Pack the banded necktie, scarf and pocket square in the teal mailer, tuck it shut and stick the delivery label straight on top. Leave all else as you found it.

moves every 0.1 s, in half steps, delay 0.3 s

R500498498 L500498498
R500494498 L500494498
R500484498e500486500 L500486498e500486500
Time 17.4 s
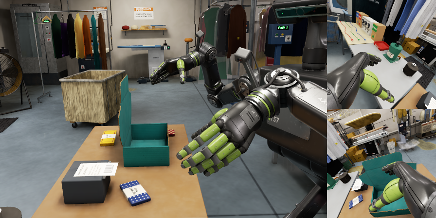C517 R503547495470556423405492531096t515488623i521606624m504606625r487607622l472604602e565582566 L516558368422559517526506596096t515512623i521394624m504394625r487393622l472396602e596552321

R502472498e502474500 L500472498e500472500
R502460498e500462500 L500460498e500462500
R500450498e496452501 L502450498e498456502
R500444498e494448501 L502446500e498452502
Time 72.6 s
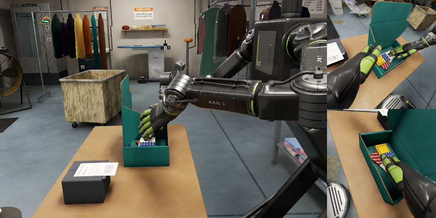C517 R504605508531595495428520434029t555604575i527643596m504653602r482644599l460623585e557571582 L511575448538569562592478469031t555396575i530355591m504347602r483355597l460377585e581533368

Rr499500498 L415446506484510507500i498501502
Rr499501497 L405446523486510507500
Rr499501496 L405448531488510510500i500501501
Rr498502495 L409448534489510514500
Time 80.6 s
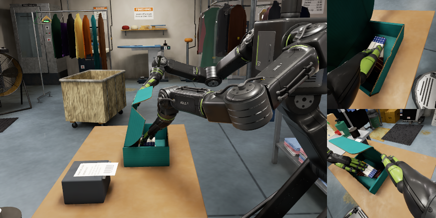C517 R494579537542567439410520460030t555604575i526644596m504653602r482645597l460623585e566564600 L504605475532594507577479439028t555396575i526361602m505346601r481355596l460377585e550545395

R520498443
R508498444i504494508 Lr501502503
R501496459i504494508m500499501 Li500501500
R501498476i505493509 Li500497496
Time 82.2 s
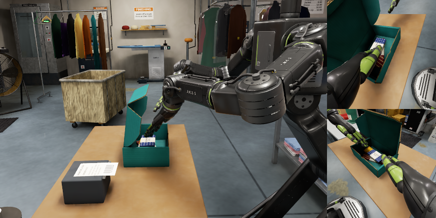C517 R515590540528587459414504450030t555604575i528644597m504653602r482645597l460623585e586562611 L511591464528596506573483434027t555396575i527359600m502350605r482355598l460377585e560536380

R427490546511486533500i500501498 L501432429513518527500
R422486541509486533500i500501498 L482434431513512527500
R424484529509484533500i500501498 L457446435513508527500
R429482517510480531500i500502497 L429466442509506526500
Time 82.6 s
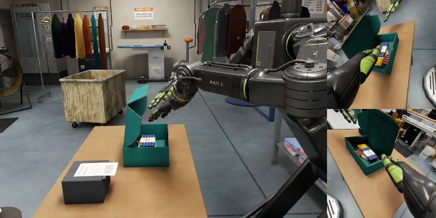C517 R503591549510595470420490441029t555604575i527643598m504653602r482645597l460623585e583561611 L513576448509599511562503422028t555396575i526360601m505347602r482355597l460377585e577529368

R435480509508478528500i500502497 L412490453504504521500e475508511
R439480499509474524500 L405510465500504518500e457514519
R440480493510472522500 L406524472496506520500
R441480489510470521500 L410536479496508520500
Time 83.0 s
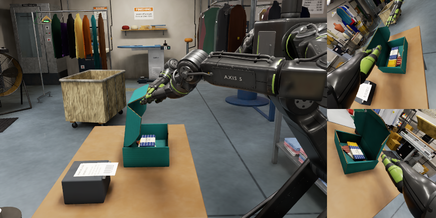C517 R486588555492597476432477430028t555604575i527641600m504653602r482645597l460623585e574562606 L501567435491598519555521419028t555396575i526360601m505347602r482355597l460377585e580528367

R446480486510472519500 L417544486494512519500
R453484480508474518500 L423548498494514519500
R464488478507478516500 L441544510495512515500
R478492481505486513500 L463528519496508509500
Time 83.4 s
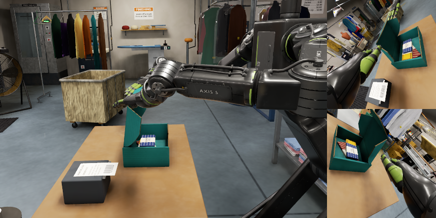C517 R472584553481596480453473416028t555604575i527641600m504653602r482645597l460623585e560560599 L480573429479596518548526416028t555396575i526360601m505347602r482355597l460377585e568534374

R490494488504494509500 L483512521497504505500
R499496496501498504500
L503498505
hold
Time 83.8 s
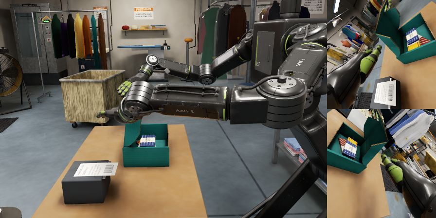C517 R464583549474595481468473409028t555604575i527641600m504653602r482645597l460623585e554558594 L468582431472595517538527412028t555396575i526360601m505347602r482355597l460377585e560539381

hold
R509500494500502500500 L506498511
R517500485500504500500 L510498522500502500500
R520500474 L513500534
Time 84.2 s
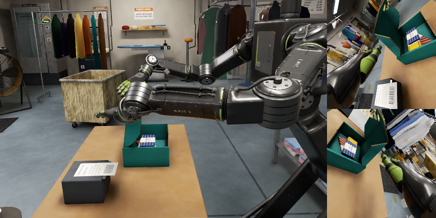C517 R464582548473594481469473409028t555604575i527641600m504653602r482645597l460623585e554558594 L468582432471594516538527412028t555396575i526360601m505347602r482355597l460377585e560539381

R518500463 L514500540
R514504456 L511504543e492498507
R508508455 L503508542
R501510459t499501500 L496508536t501500500
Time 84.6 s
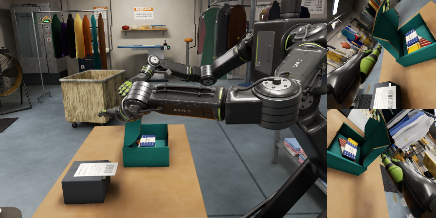C517 R467583544473594482467473409028t555604575i527641600m504653602r482645597l460623585e556561594 L469582438472594517537527411028t555396575i526359601m505347602r482355597l460377585e560540382

R495510468 L496508530
R496506483t500501500 L497504516t499499500
R502502492 L501502506t499500500i500501500
R511506498t498501500 L510506502i501497496
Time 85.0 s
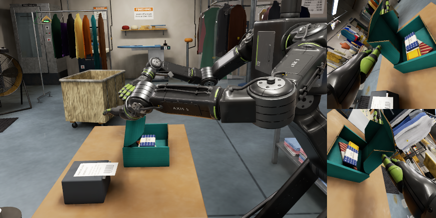C517 R468585535473594482467473409028t556604574i526641600m504653602r482645597l460623585e555562591 L469584445472594517537527411028t556396574i526359601m505347602r482355597l460377585e557540384

R518514500t501500500 L518514500t500500499
R524520501t495502500 L525520499t501500500
R529520500t497501500i501503496 L527520500t497499500
R529522500t499500500 L528522502t497499501i501497495
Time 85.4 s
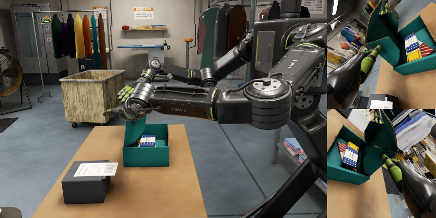C517 R469586534473594481467472410028t556604574i526641600m504653602r482645597l460623585e556564591 L470586447472594517537527411028t556397574i526361602m505347602r482355597l460377585e558541384

R527524500i502503495 L528524502t498500500i501497495
R524524501i503503495 L524522503t499500500i502497495
R520520500t499500501i503502495 L518520502i502498495
R513514499i503502495 L512512503t498499500
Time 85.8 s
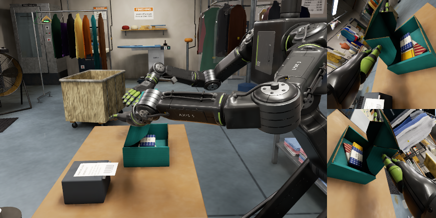C517 R474591534472594481467472410028t556604574i525642599m504653602r482645597l460623585e562567593 L475590447471594517537528411029t556396574i525358599m505347602r482355597l460377585e562543381

Rt498500501 Li502499496
Ri502502496 Li502498496
Ri501500499 Lt499500500i502499499
R504500501t498501500i501499501 L504500501i502500501
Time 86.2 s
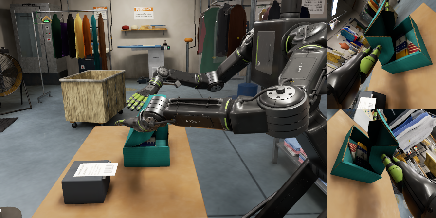C517 R477594534473594481467472410030t557604574i527644595m504653602r482645597l460623585e564568594 L479594447472594517537528411030t555396574i526357595m505347602r482355597l460377585e564544381

R513510505i501499502 L513510495
R524520511i501499502 L522520490t498499500i502501503
R525526516 L525526487i502502503
R521526515i501498503 L521526486t499499500i502503504
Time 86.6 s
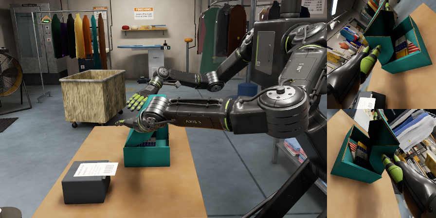C517 R477595534473594481467472410030t556603575i527644593m504653602r482645597l460623585e565568594 L479594447472594517537528411031t555396574i527354593m505347602r482355597l460377585e565544380

R512516509 L512518492i501502503
Rt500500499i500498503 Lt501501500i501502502
Ri500498503 Lt501501500i500502503
Rt501500500
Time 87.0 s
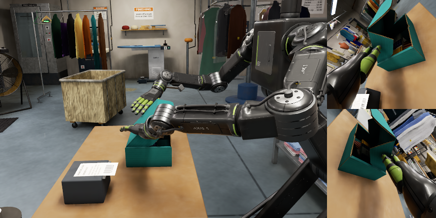C517 R482600537473594481467472410030t555604575i527645594m504653602r482645597l460623585e570570596 L484600444472594517537527411030t554395574i528355595m505347602r482355597l460377585e568546379

Rt499500500i499500501 Lt500500501
Rt499500500 Lt500499500i499501501
Rt501500500 L504496499i499500500
Rt500501500 Lt502500500
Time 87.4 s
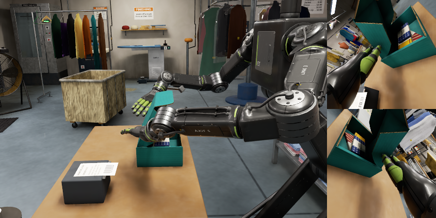C517 R482601537473594481467473410028t555604574i527643597m504653602r482645597l460623585e570570596 L483600444472594517537527411030t555396574i528357597m505347602r482355597l460377585e568546379

hold
Rt502499500 Lt502501500i500500499
hold
Lt501500500
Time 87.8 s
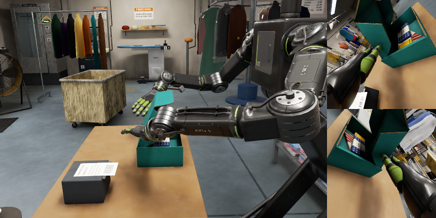C517 R482601537473594481467473410028t554604574i527643597m504653602r482645597l460623585e570570596 L484600444472594517537527411029t555396574i527357598m505347602r482355597l460377585e568546378

R501496506 L499494494
R496490520502500502500 L496490481500500502500t499500500
R494482529501500504500 L496482472499500504500t500500499e506488491
R495472532501500506500 L496472471500500508500t499500500e511484486
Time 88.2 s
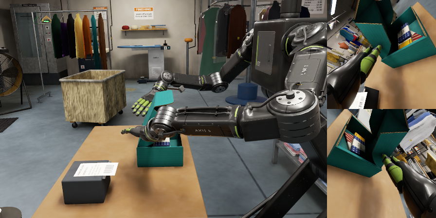C517 R482601537473594481467473410029t555604574i527643597m504653602r482645597l460623585e570570596 L484600444472594517537527411030t557397574i527357597m505347602r482355597l460377585e569546378

R498464526500500508500t499500500 L500462473500500510500
R502460519500500510500 L503460478500500510500
R505458513500500510500 L505456487500500510500
R507458508500500510500 L506456491500500510500
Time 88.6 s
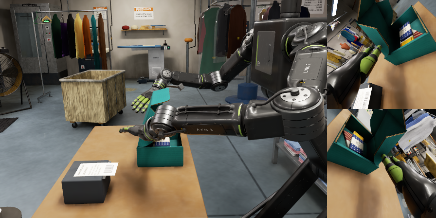C517 R480596543469593482468472409029t556604574i527643597m504653602r482645597l460623585e570567599 L482596438468593517536529411030t556397574i527357597m505347602r482355597l460377585e571543375

R507456504500500510500 L507454495500500510500
R508456500500500510500 L510456500500500508500
R509460498500500510500 L510460500500500508500
R509468496500500508500 L510466502500500508500
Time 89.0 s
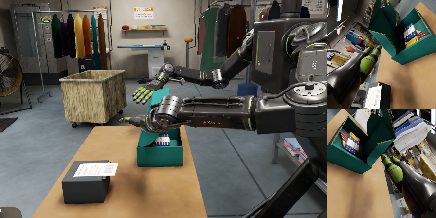C517 R480588545462591482470470409029t555604574i527643597m504653602r482645597l460623585e572565603 L483586435461590517534531411030t556396574i527357597m505347602r482355597l460377585e575540372

R509478498 L508478502
L503490503
hold
hold
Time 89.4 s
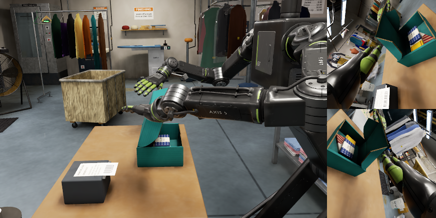C517 R482580545456588482472468409029t555604574i527643597m504653602r482645597l460623585e573564604 L484579435456588517532533411030t556396574i527357597m505347602r482355597l460377585e577537370

hold
R507508497 L508508502
R509516494 L513516507
R511518488 L512520513
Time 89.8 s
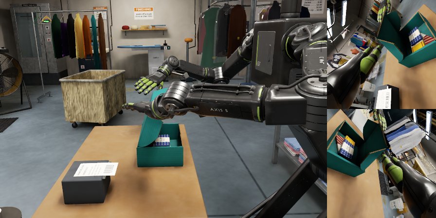C517 R482580545457588482472468410029t555604574i527643597m504653602r482645597l460623585e573564605 L484578436456588517532533411030t556396574i527357597m505347602r482355597l460377585e577537370

R508516483 L508516520
R503510476 L503510525
R498502473 L498502528
R492498472t503499500 L492498529
